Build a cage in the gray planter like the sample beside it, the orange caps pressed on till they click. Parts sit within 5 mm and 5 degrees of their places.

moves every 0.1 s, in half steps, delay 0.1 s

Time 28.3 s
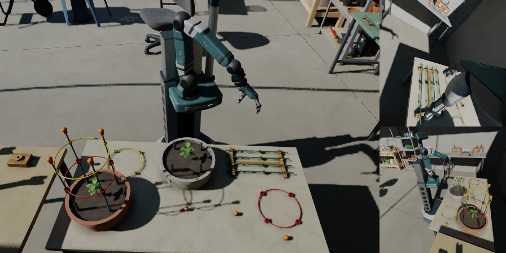C546 R582739526500600500580500440096t515488623i521606624m504606625e492653589

hold
Rm500498500
Ri498500500m500481499
Ri496500500m500456485
Ri495500500m501444462
Ri496500500m502456456
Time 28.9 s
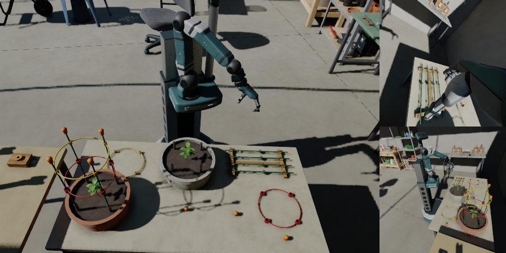C546 R582739526500600500580500440087t515488623i519605624m504575619e492653589

Rm502480467
Rm501495485
Rm501498493
Rm500500495
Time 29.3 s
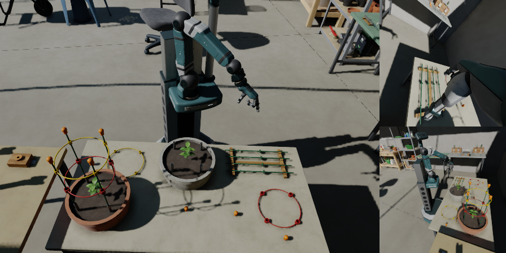C546 R582739526500600500580500440072t515488623i516605624m506544579e492653589

Rm500500496 B500500497
B500500491
B500500481
B500500470
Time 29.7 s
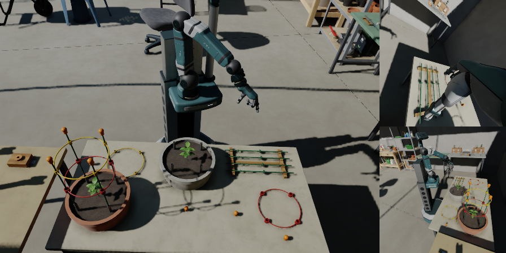C546 R581739525500600500579500438072t515488623i516605624m506544574e492653589

B500500460
R498500498 B500500451
B500500443
B500500436
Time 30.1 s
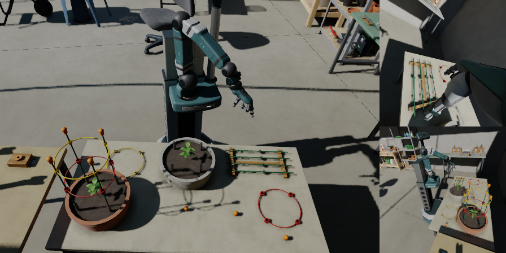C546 R572739515500600500571500429072t515488623i516605624m506544574e491653589

B500500430
B500500424
B500500419
B500500416
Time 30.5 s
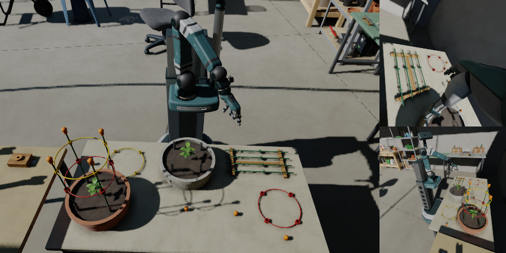C546 R555739502500600500555500416072t515488623i516605624m506544574e490653591

B500500414
B500500414
B500500414
B500500416
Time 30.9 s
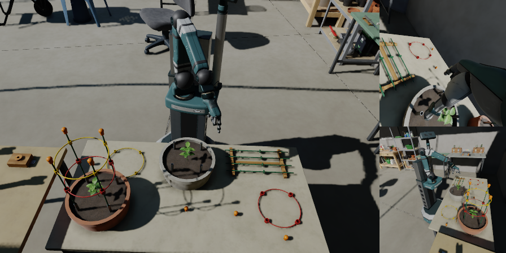C546 R530739491501600500533500406072t515488623i516605624m506544574e490653593

B500500418
B500500422
B500500427
B500500434
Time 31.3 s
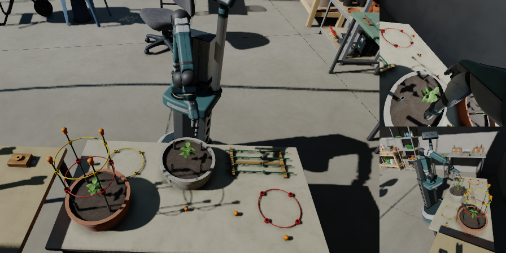C546 R506739486501600500511500401072t515488623i516605624m506544574e489653595

B500500441
B500500449
B500500457
R500500500 B500500467
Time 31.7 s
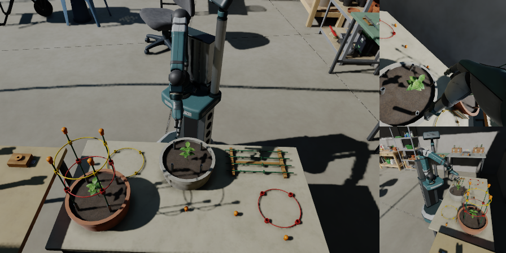C546 R488739486501600500494500400072t515488623i516605624m506544574e490653597

B500500477
B500500487
R502500500 B498500494
B492500493
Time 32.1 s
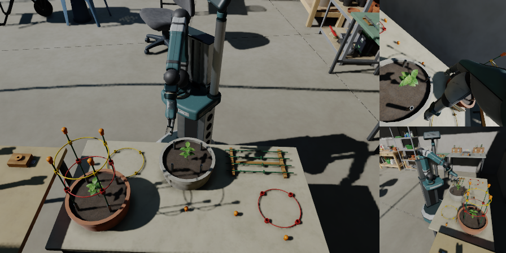C546 R482739487501600500488500401072t515488623i516605624m506544574e490653597

B483500486
R500498502 B472501476
B463501467
B454502459
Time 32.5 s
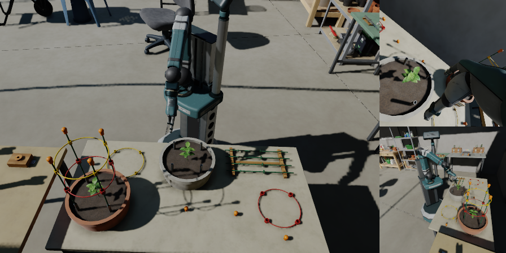C546 R482739494501600500484500401072t515488623i516605624m506544574e494653602

R500500502 B447502453
R498500502 B440503447
B434503443
B430504439
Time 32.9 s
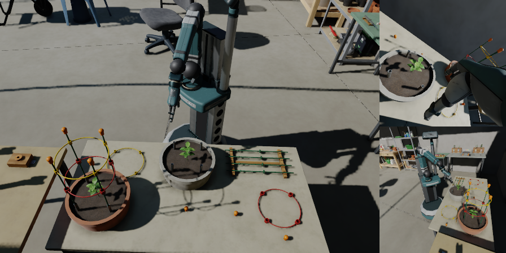C546 R484739513501600500470500405072t515488623i516605624m506544574e510653617

B427504437
B427504435
B427504436
B429504437
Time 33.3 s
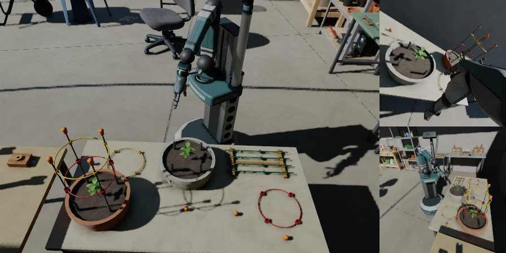C546 R491739538500600500453500412072t515488623i516605624m506544574e535653635

B432504440
B436504444
B442503449
B449503457
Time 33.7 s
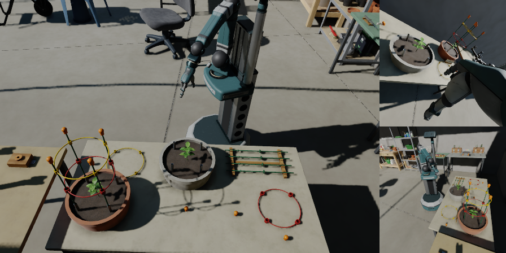C546 R501739559500600500439500421072t515488623i516605624m506544574e562653648

B457502464
B466501472
R500500498 B476501481
B486501487
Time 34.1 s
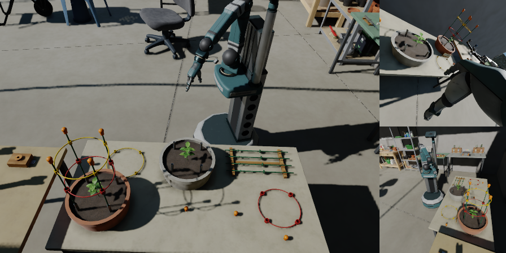C546 R510739571500600499431500427072t515488623i516605624m506544574e580653654

hold
R500500500
hold
hold
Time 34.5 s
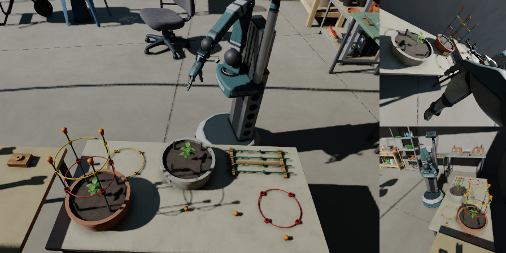C546 R511739572500600499431500428072t515488623i516605624m506544574e584653654

hold
R525522479500492500500t500502501i500498501 B500500500
R550544455500482498500t500505501i500490501
R563562437504478494500t500512501i500484500
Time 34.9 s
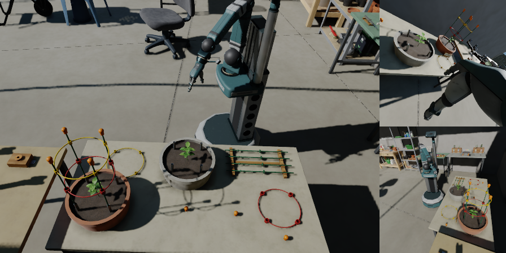C546 R514742569501600499433500426071t515488623i516605624m506544574e583652654

R564566428506478492500t500513501
R566568426508476492500t500512501i500488489
R572568426508476492500i500487483
R576566430506478492500i501489485
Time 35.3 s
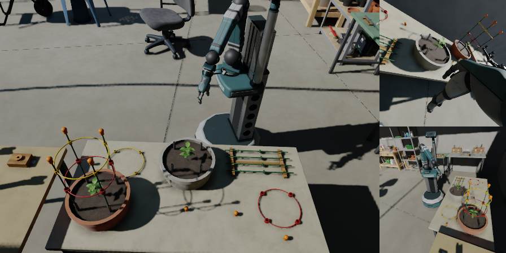C546 R526755556505600505446507416046t515503627i516585620m506544574e574651644

R583564433502480494500t500499497i501490491
R591558441494480496500t500503494i501490498
R597556447488480499500t500508488i501488500
R602552454484480499500t500512483i500495500
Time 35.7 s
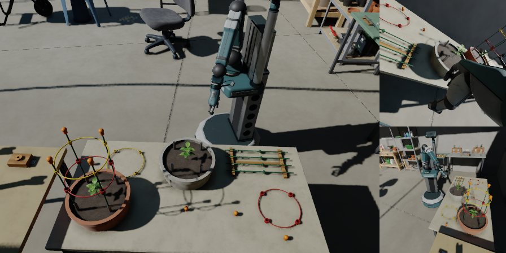C546 R542768543508600506459508409036t516506622i517571608m506544574e568653630

R604550456480480499500t501511486i501495500
R606548460476480499500t501509492
R608546462472480498500t501508497
R608546462470480496500t501511499i500499500
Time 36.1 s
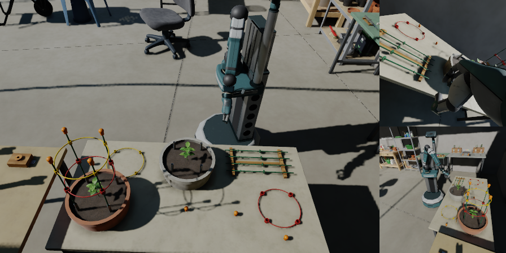C546 R561778534508599493473495404020t517519607i518565608m506544574e569655619

R606548462470480496500t500502499i500496498m500500499
R604550460470480494500t501502500i499500500m500500501
R602550456472482492500t501502500m500500501
R598554453474482491500i500502501m500500501
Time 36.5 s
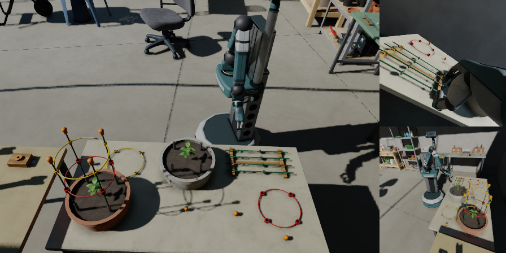C546 R582788525512596475486476404013t517525606i518563607m506544574e574662603

R591558449476484493500t500503500i500499500
R578560452482486493500t500505498i501494498m500500498
R560558457488490495500t500502500i499500500m500500499
R537538472i500501500
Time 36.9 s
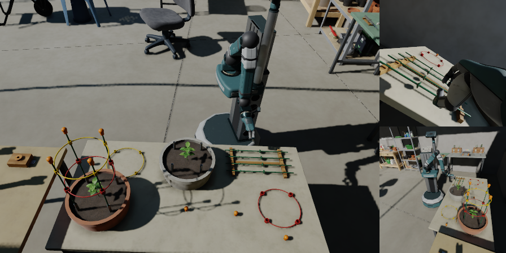C546 R598799515519591463494464407008t518530606i518561607m506544574e582676585

R515516487496498498500m500500501
hold
R502500502
hold
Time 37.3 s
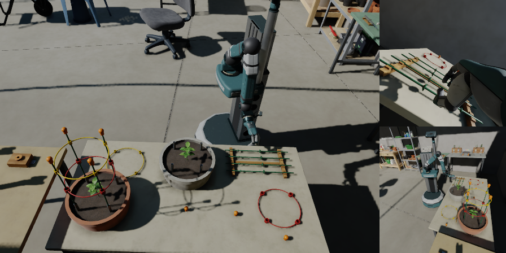C546 R601803512521590461495461408009t518530606i518564608m506543574e585682580

hold
hold
R505520490
R509540481500498500500
R511548479
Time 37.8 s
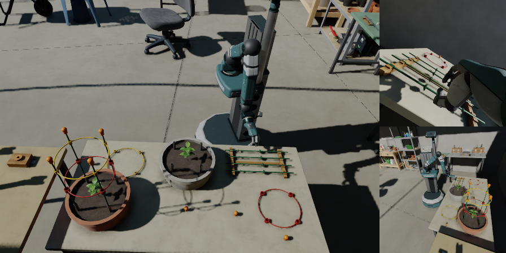C546 R602805511521590462496462408009t518530606i518564608m506543574e585683579

R509542481
R509536485500498500500
R507530488
R504516494
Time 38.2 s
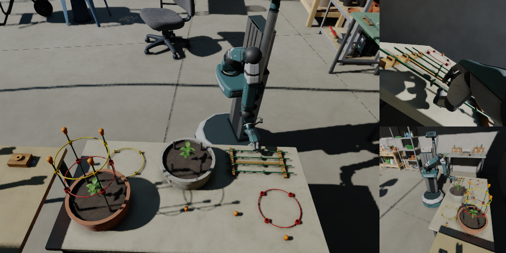C546 R604814507521590462497462408009t518530606i518564608m506543574e587691573

R500504498
hold
Rt500505500i500495500
R500500500
hold
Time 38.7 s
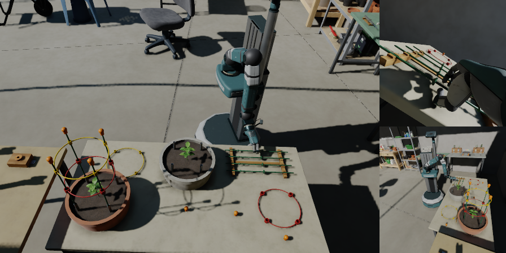C546 R604815507521590462497462408008t518531607i518563608m506543574e587693572

Ri501495500
Rt500501500i501495500
Rt500497500i501495500
Rt500496500i500495500
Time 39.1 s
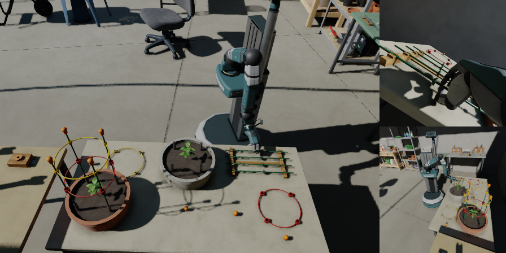C546 R604815507521590462497462408000t518535607i519557608m506543574e587693572

Rt500499500i500499500
Rt500503499i500499499m500500499
Rt501506498i501497498m500500497
Rt501506497i501496497
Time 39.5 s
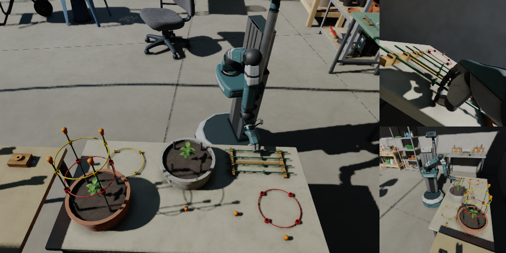C546 R604815507521590462497462408000t518534606i519554608m506543574e587693572

Rt500505498i501495498m500500497
Rm500500497
Rm500500497
R500494500t500504499i500495498m500500497
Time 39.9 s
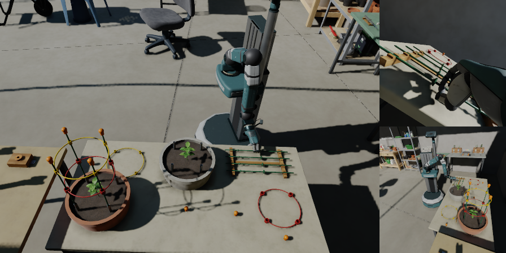C546 R604815507521590462497462408000t518537605i520553607m506544570e587693572

R500482500m500500497
R500466500t501505498i501495497m500500497
R500452500i501494497m500500497
R500444500
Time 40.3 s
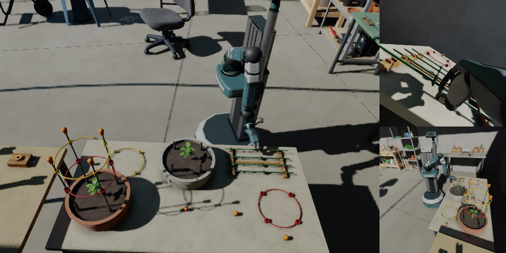C546 R604811507521590462497462408000t518537606i519552608m506544566e587690574

R500440500t500506498m500501497
R500452502
hold
R500494500
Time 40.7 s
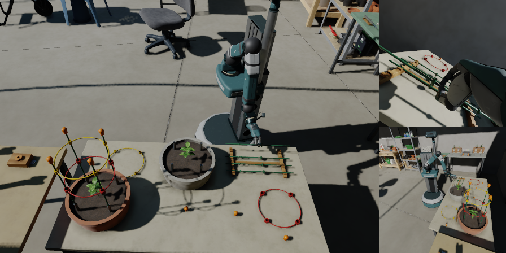C546 R604800507521590462497462408000t518537606i519552608m507545563e586681580

hold
hold
hold
R481470487496500506500
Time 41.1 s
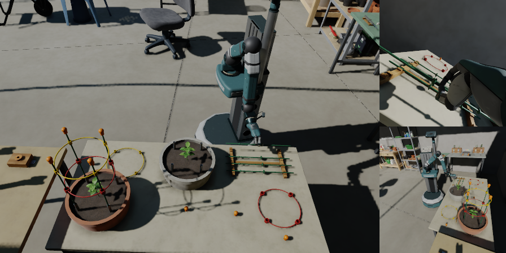C546 R604800507521590462497462408000t518537606i519552608m507545563e586681581

R462440472491500513500
R444426459487500519500
R433432450485500523500
R425438444485500527500
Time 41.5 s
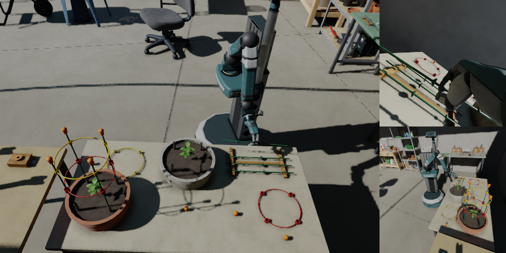C546 R596789501513589456501456410000t518537606i519552608m507545563e582676585

R421438444484502529500
R421440446484502531500
R421442448484502531500
R421442450484502533500
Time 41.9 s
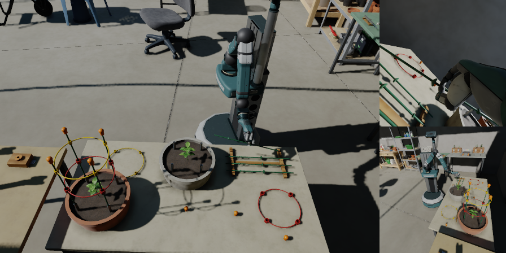C546 R580776489494584447510447416000t518537606i519552608m507545563e576673588

R419440450484502533500
R417440452486502535500
R417440452488504535500
R417440454488504535500
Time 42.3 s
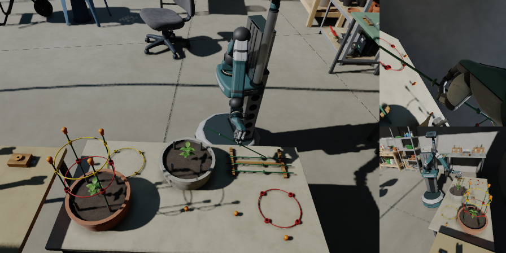C546 R563764479474575439523443421000t518537606i519552608m507545563e571672589

R416440456490504535500
R416440460492504536500
R416438462492506536500
R414440465494506536500
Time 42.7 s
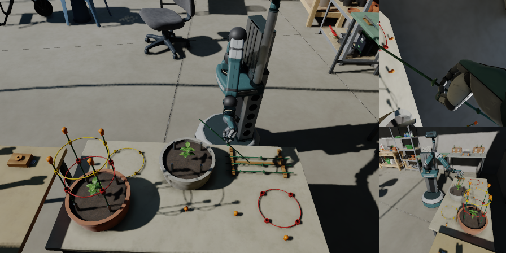C546 R545751470455562436534445424000t518537606i519552608m507545563e566672589

R412440465496506538500
R410442467498508538500
R408442471500508536500
R408444473504508536500
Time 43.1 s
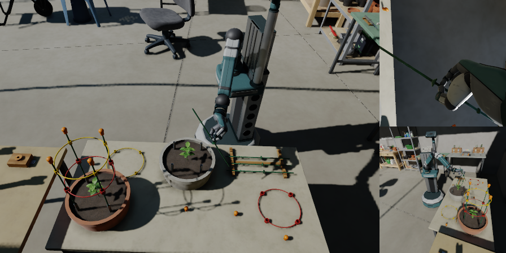C546 R527739462438546437544454423000t518537606i519552608m507545563e561673588

R407444475506508538500
R403450479510508536500
R399452481514508535500
R397460485516510533500
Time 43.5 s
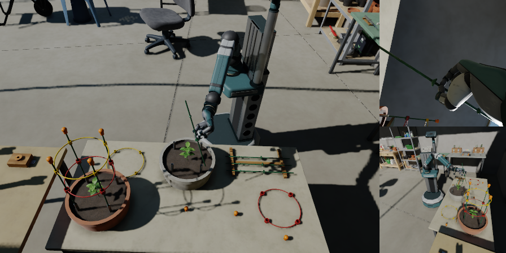C546 R507727458424532443549471418000t518537606i519552608m507545563e556676587

R395470490520508531500
R400492495523508527500
R412510499523506523500
R442526501515504515500
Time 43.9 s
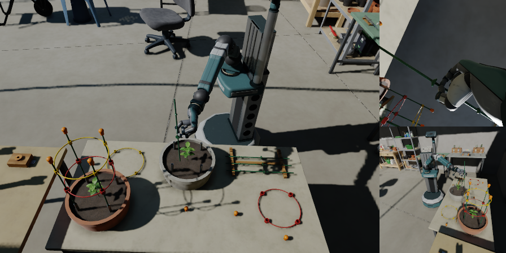C546 R486723456415523452548495412000t518537606i519552608m507545563e549681584

R476530501506502506500
R494528502
R500520502
R500514500
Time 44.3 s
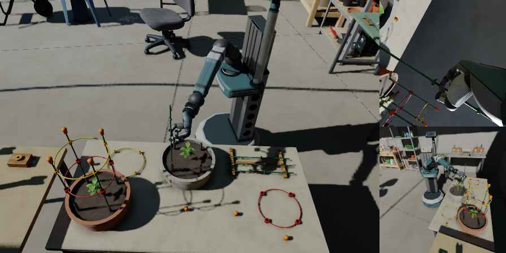C546 R480729456414522454547501412000t518537606i519552608m507545563e546686582

R500506500
R500502500
hold
hold
R498506504500500498500
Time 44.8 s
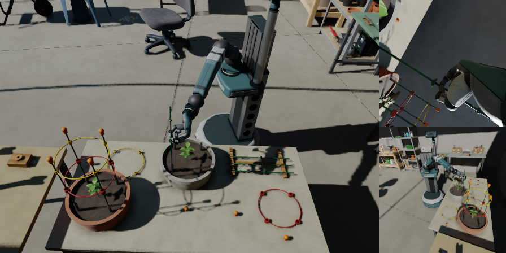C546 R480730456414522454547501412000t518537606i519552608m507545563e546686581

R496510506500502496500
R496512504
R498512502
R500518500
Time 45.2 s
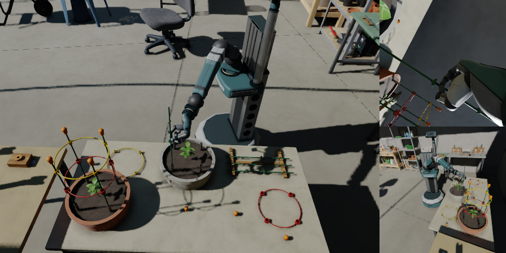C546 R480732457414523455546500411000t518537606i519552608m507545563e545687581

R500520500
R500516500
R500510500
hold
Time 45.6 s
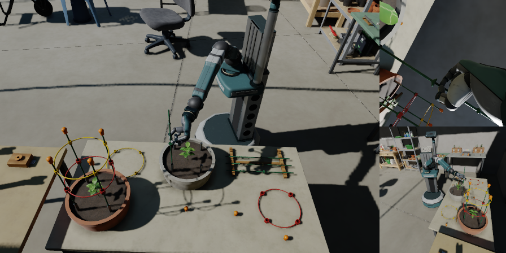C546 R480735457414523455546500411000t518537606i519552608m507545563e545688581

hold
R500500502
hold
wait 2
R500522500
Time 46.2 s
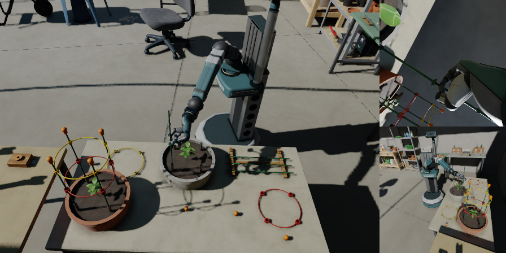C546 R480736457414523455546500411000t518537606i519552608m507545563e545688580

R500546500
R500562500
R502556502t501504498i501495497
R502536502t500501499i500498499
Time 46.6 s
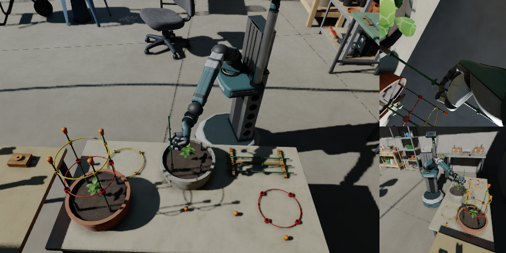C546 R480745457414523455546500411000t518537606i519552608m507545563e544691579

Rt500499500i500501500
Rt500497500i500503500
Rt500494501i499506500
Rt499490499i498515499m500499505
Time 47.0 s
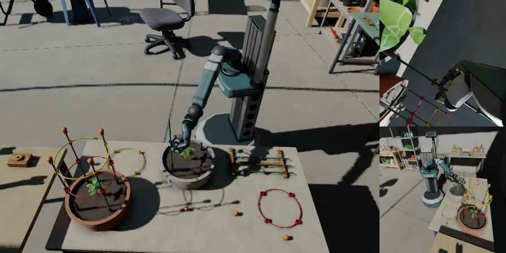C546 R480748457414523455546500411000t518535606i519554608m507545563e544693578

Rt499492502m500498507
Rt500496500i499508499m500499509
Rt500499500
Rm500501504
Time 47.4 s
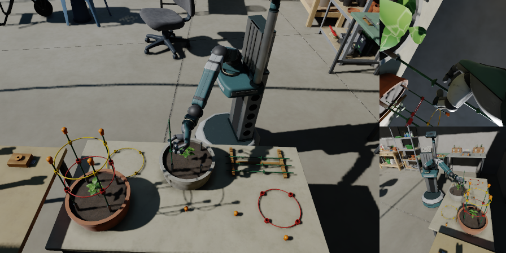C546 R480748457414523455546500411013t517527607i517567608m507543571e544693578

hold
Rm500500502
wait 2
R523494513500498500500
R545488526500496500500
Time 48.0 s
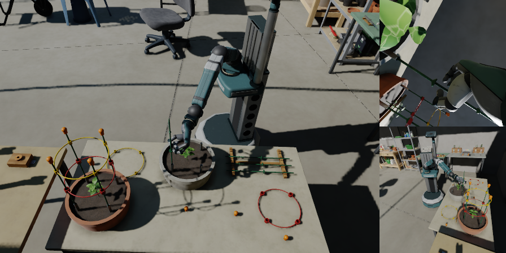C546 R480748457414523455546500411013t517527606i517567607m507543574e544693578

R562482535500494500500
R566488537500494496500t500501500
R578502538497494484500t500502499i500498499m500500499
R590516541497496472500t500502500i500497500m499500500
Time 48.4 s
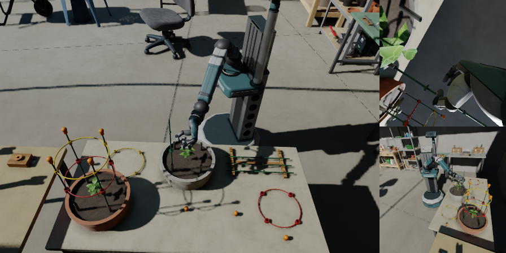C546 R491746463416524452550499413013t517527606i517567607m507543574e549684582

R594526541496496466500i500498500
R594532539496498462500t500504499i500497499m500500498
R592536537496498460500t500500499i500499500m500501500
R590536537496500460500t500502499i500497499m500500499
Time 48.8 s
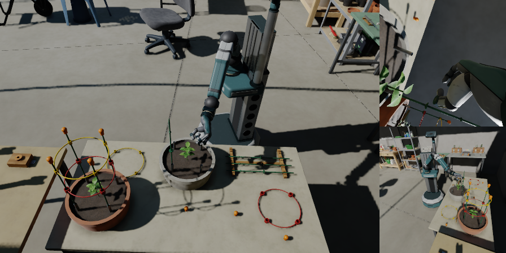C546 R510751471424540448550485415009t517530606i518564607m506543574e555676587

R588536535498500460500t500499500i500500501m500500501
R588538533500500462500t500499501m500500501
R586540531500500462500i500501501
R586540531500500460500
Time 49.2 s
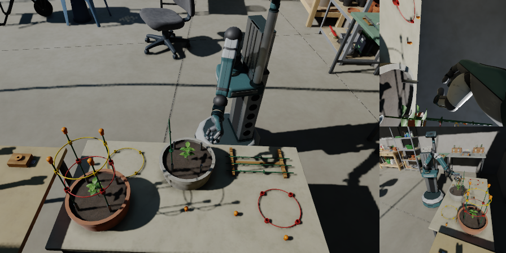C546 R529759478438558447544470415008t517530605i518563608m506543573e561672590

R586538533500500460500
R586540533502500462500
R586542531504500462500
R586544531504502462500
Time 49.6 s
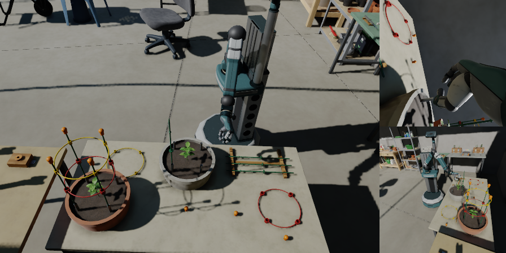C546 R547768485456572447534459415009t517530606i518564608m506543574e566671591

R586544531504502462500
R588544531506502462500
R588546529508502462500
R588548529508502462500
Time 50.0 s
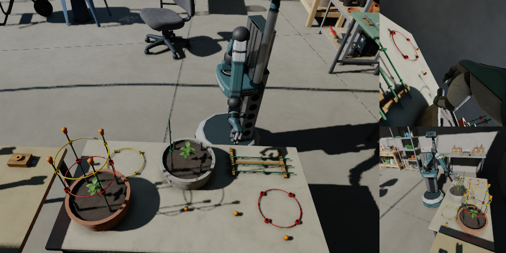C546 R565778491477583450521454414009t517530606i518564608m506543574e571672589

R590550527508502462500
R590554529508502462500
R590558527510502463500
R587560523510502465500
